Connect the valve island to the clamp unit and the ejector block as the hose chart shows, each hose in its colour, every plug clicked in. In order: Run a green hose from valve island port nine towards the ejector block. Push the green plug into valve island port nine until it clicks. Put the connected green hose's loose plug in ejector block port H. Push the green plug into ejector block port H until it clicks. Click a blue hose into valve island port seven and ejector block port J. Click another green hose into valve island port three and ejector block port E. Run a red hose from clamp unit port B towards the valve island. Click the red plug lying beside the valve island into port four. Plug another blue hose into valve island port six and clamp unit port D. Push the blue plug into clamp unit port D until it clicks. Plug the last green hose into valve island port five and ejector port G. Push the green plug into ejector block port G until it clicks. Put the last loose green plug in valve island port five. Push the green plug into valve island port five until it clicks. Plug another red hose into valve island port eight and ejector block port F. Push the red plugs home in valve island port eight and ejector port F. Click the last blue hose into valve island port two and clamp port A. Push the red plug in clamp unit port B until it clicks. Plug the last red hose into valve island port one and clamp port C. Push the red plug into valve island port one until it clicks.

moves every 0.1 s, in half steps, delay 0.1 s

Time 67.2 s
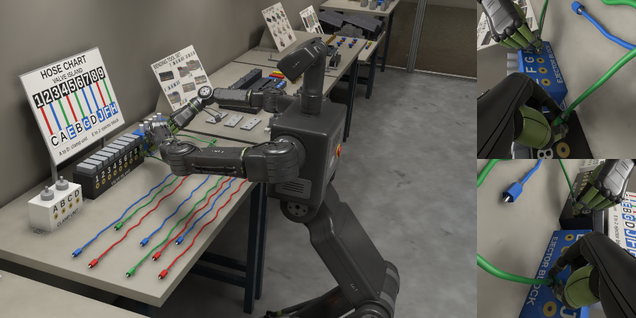C525 R443727778442579520463496407000t504536623i518553624m507545562r490543556l478542551e546679766 L425726731443579522469504405001t514465624i516443625m507455562r490457556l478458551e470680628

R493494503t518529488i503479489 L492498497t503471487i505527487
R491496504t517531487i502479489 L487498494i505527486
R486496503t515525490 L478498493t503470486
R478492509t518527488i501476487 L473498496t503471487
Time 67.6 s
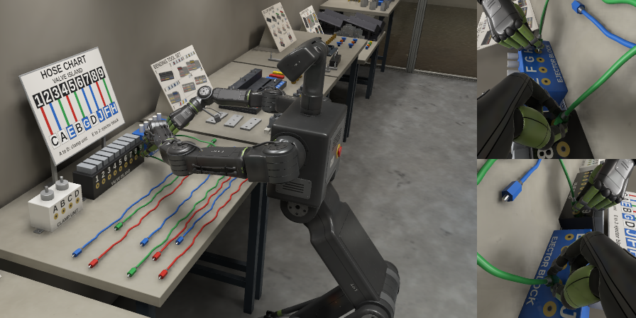C525 R442727778442579520463496407000t506537623i518555624m507545562r490543556l478542551e544679764 L424726731443579522469504405001t514465624i517443625m507455562r490457556l478458551e470680629

R475492512t518529487i504476487 L471498496
R478496510 L469498497
R484502508t503530487i505475488 L469502497t504471487
R487504511t499530487i505476489 L475506497
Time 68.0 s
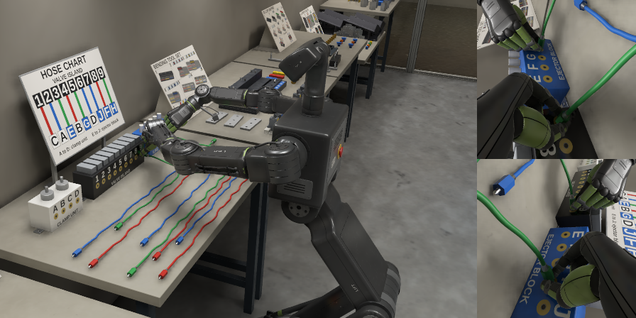C525 R440726779441579519464496407001t522534624i516556624m507545562r490543556l478542551e540679762 L423726731443579522468504405000t513463623i518442625m507455562r490457556l478458551e472680631

R486506509t497530486i505475488 L477508496
R484508508
R486508508 L479508495
R488506507 L481506495
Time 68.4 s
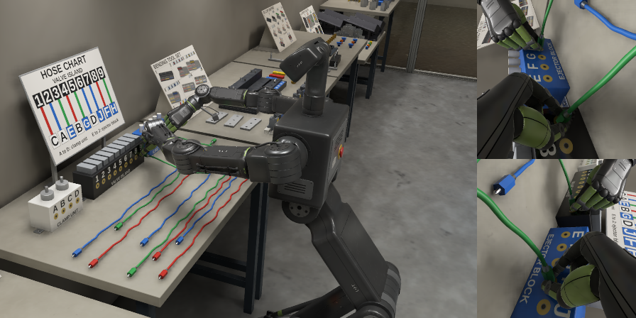C525 R440726779441578520464496407001t520535624i516556624m507545562r490543556l478542551e539679762 L423726731443579522468504405000t514463624i518442625m507455562r490457556l478458551e472680632

R495506504 L489504494
R503504501 L497502493
R507504497e520496514 L503502492
R509502495 L506500493
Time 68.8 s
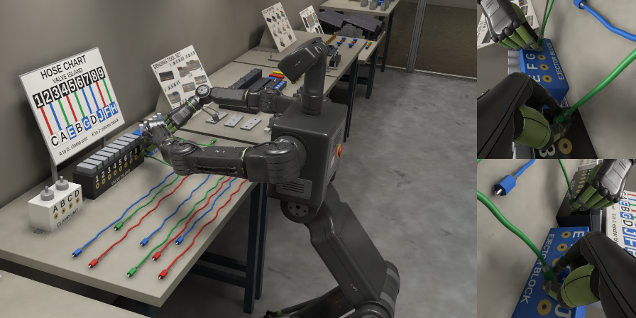C525 R440726779441578520463496407001t519535624i516557625m507545562r490543556l478542551e543678764 L423726731443579522469504405000t512463623i518442625m507455562r490457556l478458551e470680629

R509500495
L504498494
Rt502528487i505472486
hold
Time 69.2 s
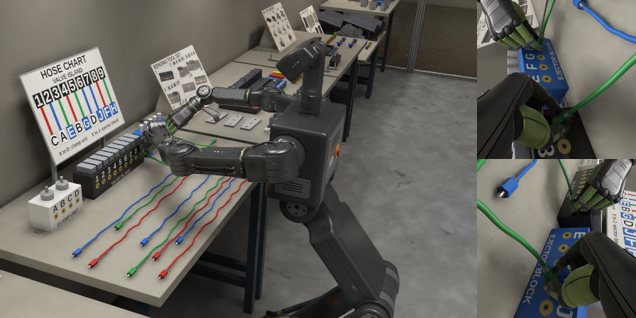C525 R441726779441578520463496407001t517536624i516558625m507545562r490543556l478542551e545678765 L423726731442579522469504405000t511463623i518442625m507455562r490457556l478458551e470680628

hold
Rt503526489i504474487
Rt502518493i502482492r500500499 Lt509473488i504529486
Rt502513496i501487495
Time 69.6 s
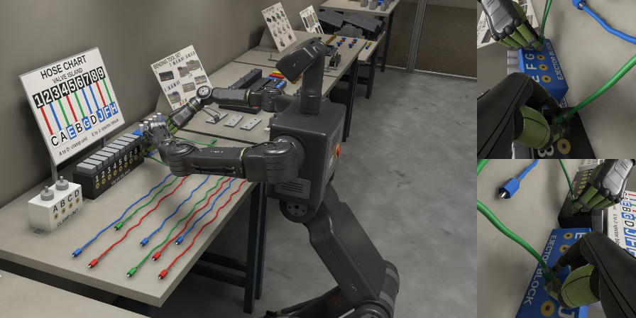C525 R441727778441578520463496407001t517535624i516558625m507545562r490543556l478542551e545678765 L423727731442579522469504405000t511463623i517442625m507455562r490457556l478458551e470680628

hold
Rt502513496
hold
R497496499t502513496i502488496 L499496498t510474489i505527487
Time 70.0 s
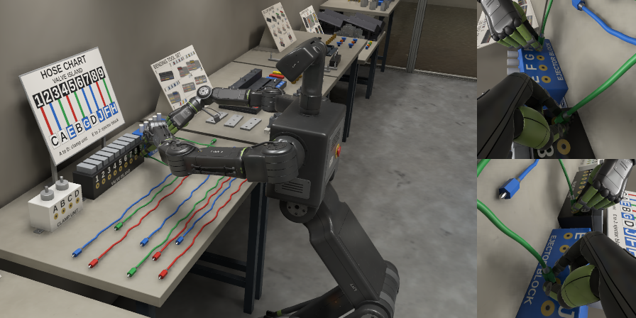C525 R442727779441578520463496407002t518534624i516558625m507545562r490543555l478542551e545678765 L424727731442579522469504405000t511463623i516442625m507455562r490457556l478458551e470680628

R490496502 L493496503
R488496502i502489496 L489496504t508481493i503520491
R489496504t501514495i502487495 L486498503
R492498501t499508498i501492498 L489500500t501489496i502512496
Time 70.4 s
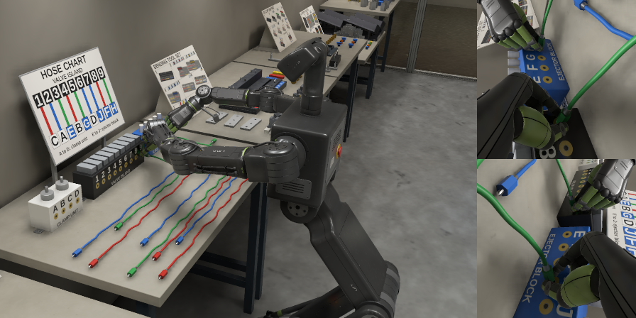C525 R441726779441578520463496407001t521535624i516558625m507545562r490543555l478542551e542678764 L423726732443579522469504405001t517464624i516442625m507455562r490457556l478458551e472680631

R499498498t499500500i500499500 L499500496t497498500i500501500
R505500496t498497500i500502500 L503500497t497501499i500498500
R505500496t498496500i499504500 L506498498t498503500i500496500
R507496495t499496500i500504500 Lt499506500i500494500m500500502r500501502l500500501
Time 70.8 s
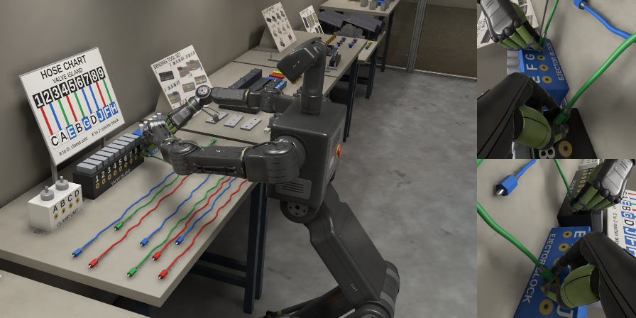C525 R440727779441578520463496407005t520532624i516559625m507545562r490543555l478542551e543678764 L423727732443579521469503405004t514466624i516439625m507455562r490457556l478458551e471680630

L507494497t500507500i499494500m500501505r500502504l501502503
R516498492499500496500i500503500m500500501r500499501l500500501 L516496492499504498500t500504500i499497500m500503506r501503505l501503504
R534504483496496489500t498499500m500499505r500498504l500498504 L536502482498508490500t501501500m500500505r500501506l500501503
R540506481495496487500t496499500i499502500m500499504r500497505l501497504 L542504480498510488500i500501500m500500502r500500504l501502503
